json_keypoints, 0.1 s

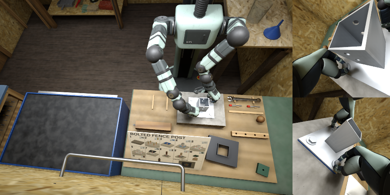R 554 5 93, 0 0 -100, 4 100 0, 5, tips 13 27 104, 14 51 105, 6 36 58, -8 34 52. L 458 125 94, -1 -1 -100, -58 -82 1, 5, tips 11 -26 104, 14 -51 105, 6 -36 60, -8 -34 53. Base. Camera 889 -161 1136, -38 -12 -92, -10 99 -9
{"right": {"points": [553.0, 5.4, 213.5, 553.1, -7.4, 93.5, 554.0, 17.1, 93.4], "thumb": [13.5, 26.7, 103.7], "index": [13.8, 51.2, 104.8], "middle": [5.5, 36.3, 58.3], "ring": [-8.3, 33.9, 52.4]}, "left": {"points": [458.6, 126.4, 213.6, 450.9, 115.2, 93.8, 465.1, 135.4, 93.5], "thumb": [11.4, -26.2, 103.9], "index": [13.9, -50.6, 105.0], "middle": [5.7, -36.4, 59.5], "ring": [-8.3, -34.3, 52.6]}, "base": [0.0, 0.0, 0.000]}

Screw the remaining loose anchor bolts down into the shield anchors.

{"right": {"points": [552.0, 5.9, 213.8, 549.2, -4.2, 93.8, 555.3, 14.9, 93.8], "thumb": [12.1, 40.6, 98.7], "index": [16.2, 35.1, 98.5], "middle": [5.5, 36.3, 55.4], "ring": [-8.3, 33.9, 51.2]}, "left": {"points": [458.4, 126.4, 213.7, 450.5, 119.9, 93.7, 466.1, 132.5, 93.7], "thumb": [14.7, -41.6, 99.0], "index": [16.0, -35.3, 99.0], "middle": [5.7, -36.4, 56.7], "ring": [-8.2, -34.3, 51.6]}, "base": [0.1, -0.1, -0.001]}
